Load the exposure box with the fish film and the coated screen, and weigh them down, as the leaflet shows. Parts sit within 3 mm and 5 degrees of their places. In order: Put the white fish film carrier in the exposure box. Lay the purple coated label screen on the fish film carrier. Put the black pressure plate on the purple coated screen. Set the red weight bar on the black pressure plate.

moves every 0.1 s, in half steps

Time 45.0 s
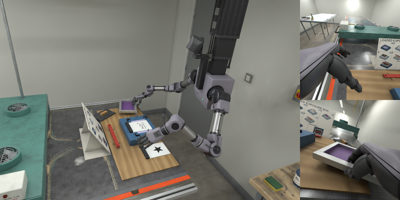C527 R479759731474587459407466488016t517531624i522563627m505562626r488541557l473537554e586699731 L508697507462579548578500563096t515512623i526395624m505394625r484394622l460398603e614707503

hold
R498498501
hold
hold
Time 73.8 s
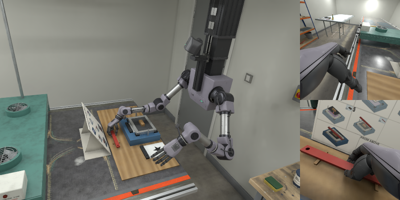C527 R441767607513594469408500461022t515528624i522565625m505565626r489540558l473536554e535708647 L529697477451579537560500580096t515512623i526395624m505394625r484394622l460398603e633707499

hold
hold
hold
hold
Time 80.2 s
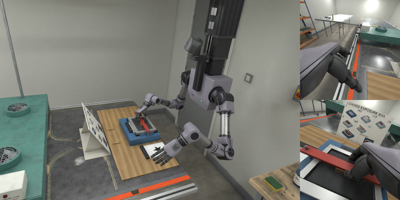C527 R499744632512594469408499461024t515526625i522565626m505565626r489540558l473536554e586725689 L529697477451579537560500580096t515512623i526395624m505394625r484394622l460398603e633707499

Ri500501500m500501500
Rt500500499i500501500m500501500
Rt500498500i500502500m500502500
Rt500495500i501506500m500506500r500500502l500500501
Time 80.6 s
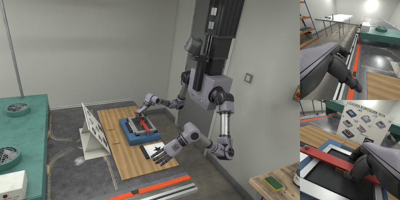C527 R499744632512594470408500461027t515525624i522567626m505567626r489540558l473536554e586725689 L529697477451579537560499580096t515512623i526395624m505394625r484394622l460398603e633707499

Rt500492500i501508499m500508499r500500504l500501503
Rt500490500i501510500m500510500r500500505l500501504
Rt500492500i501509500m500509500r500500505
Rm500506500l500500502
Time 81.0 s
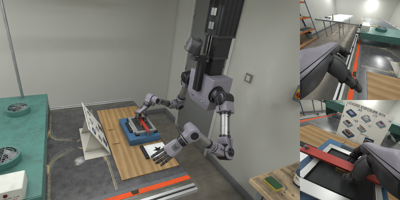C527 R499744632512594470408500461048t515515624i523577626m505578626r489540563l473537558e586725689 L529697477451579537560500580096t515512623i526395624m505394625r484394622l460398603e633707499

Rr500500502
Rr500500501l500500501
Rr500500501
R500488500
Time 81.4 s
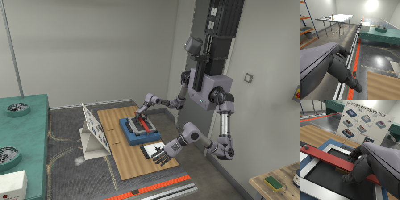C527 R499744632512594470408500461052t515513624i523580626m505580626r489540565l473537559e586725689 L529697477451579537560500580096t515512623i526395624m505394625r484394622l460398603e633707499

R500472500
R500448500498500500500
R498428502496500498500
R498414502494500496500
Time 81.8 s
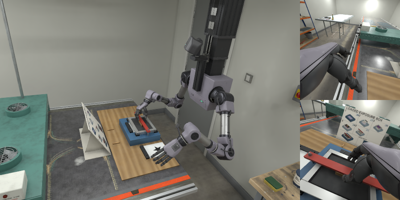C527 R499734632513594468408499461053t515513624i523580626m505580626r489540566l473537559e580722694 L529697477451579537560500580096t515512623i526395624m505394625r484394622l460398603e633707498

R498410502490498496500
R500434502484498493500
R498472504476500489500
R500492504474500489500
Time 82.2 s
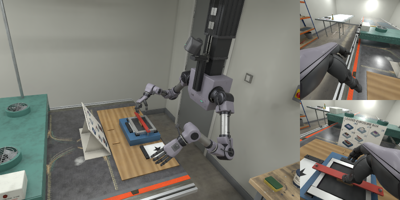C527 R499720632517589458408499461053t515513624i524580626m505580626r489540566l473537559e570708714 L529697477451579537560499580096t515512623i526395624m505394625r484394622l460398603e633707498

R500500504478500489500
R498502502484500493500
R498502500488500496500
hold
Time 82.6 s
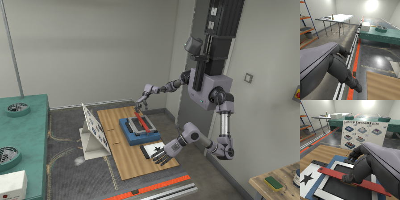C527 R499719632522582448408500461053t515513624i524580626m505580626r489540566l473537559e569696725 L529697477451579537560499580096t515512623i526395624m505394625r484394622l460398603e633707498

hold
hold
hold
hold
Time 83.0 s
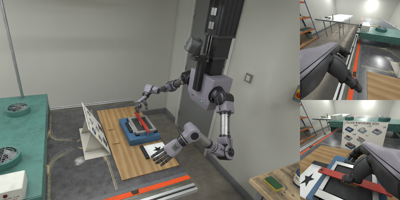C527 R499719632522581446408499461053t515513624i524580626m505580626r489540566l473537559e569695725 L529697477451579537560500580096t515512623i526395624m505394625r484394622l460398603e633707499

R502502502
hold
hold
hold
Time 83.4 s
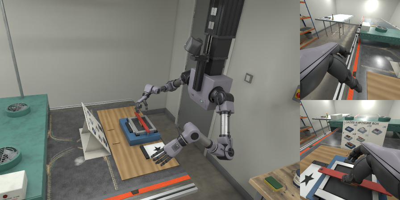C527 R499720633522581446408499461053t515513624i524580626m505580626r489540566l473537559e569695726 L529697477451579537560499580096t515512623i526395624m505394625r484394622l460398603e633707499

hold
hold
hold
hold
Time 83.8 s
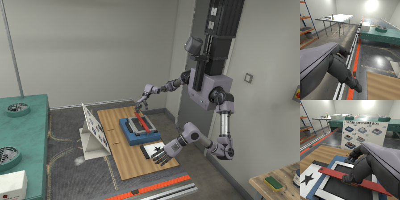C527 R499720632522581446408499461053t515513624i524580626m505580626r489540566l473537559e569695726 L529697477451579537560500580096t515512623i526395624m505394625r484394622l460398603e633707499

hold
hold
hold
hold
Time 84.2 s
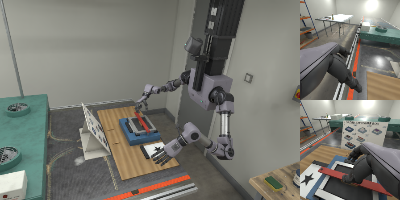C527 R499719632522581446408499461053t515513624i524580626m505580626r489540566l473537559e569695726 L529697477451579537560500580096t515512623i526395624m505394625r484394622l460398603e633707499

hold
hold
hold
hold
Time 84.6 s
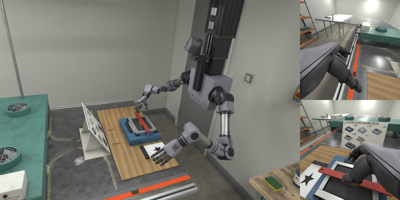C527 R499719632522581446408499461053t515513624i524580626m505580626r489540566l473537559e569695726 L529697477451579537560500580096t515512623i526395624m505394625r484394622l460398603e633707499

done
